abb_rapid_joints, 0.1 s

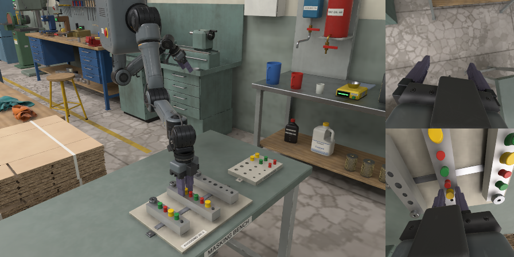R joints -2 17 97 76 1 -93 -27, -19 -735 883, 0 0 -100, -95 -32 0, 27. L joints -9 -5 4 135 -45 -92 38, 430 202 1084, 57 0 -83, 0 -100 0, 94. Torso joints 577. Base. Camera -405 -1616 1526, 40 83 -39, 90 -44 -2
T_ROB_R: MoveAbsJ [-2.0,17.1,97.0,75.6,1.3,-92.8,-26.7], vmax, fine, tool0;
T_ROB_R: g_MoveTo 27.1;
T_ROB_L: MoveAbsJ [-9.3,-5.3,4.1,135.2,-45.0,-91.8,38.4], vmax, fine, tool0;
T_ROB_L: g_MoveTo 94.0;
Set_torso [577.2];
Set_base [0.0,0.0,0.0];

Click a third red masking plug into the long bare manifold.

T_ROB_R: MoveAbsJ [-2.1,17.1,97.0,76.5,1.3,-93.8,-26.6], vmax, fine, tool0;
T_ROB_L: MoveAbsJ [-9.3,-5.3,4.1,135.2,-45.0,-91.7,38.5], vmax, fine, tool0;
Set_base [-0.1,0.0,0.0];
